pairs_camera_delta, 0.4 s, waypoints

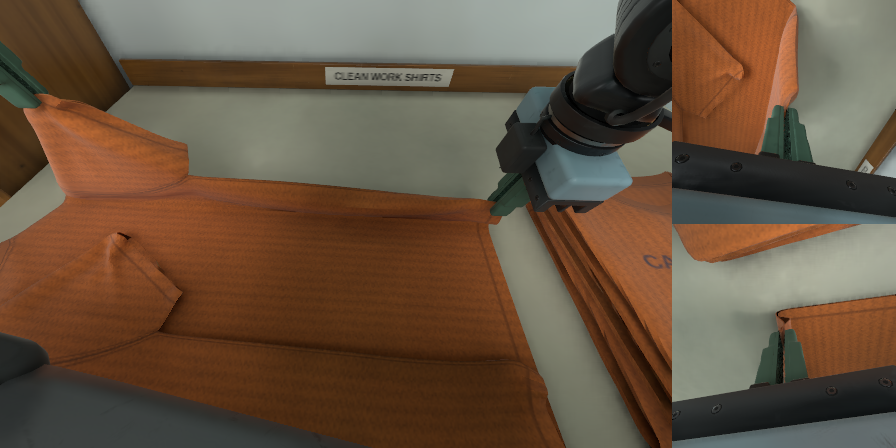R 207 -26 334, 1 45 89, -4 89 -45, 5. L -304 -130 259, 0 45 90, 5 -89 44, 4. Base. Head 12 52. Camera 1136, 0 -62 -78

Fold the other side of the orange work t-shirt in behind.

R: position x=+2 y=-5 z=+4 grip=+1 | L: position x=+2 y=-5 z=+4 grip=+2 | base forward=-5 left=+1 turn_left=+0.0 | head pan=+0.1 tilt=+0.0
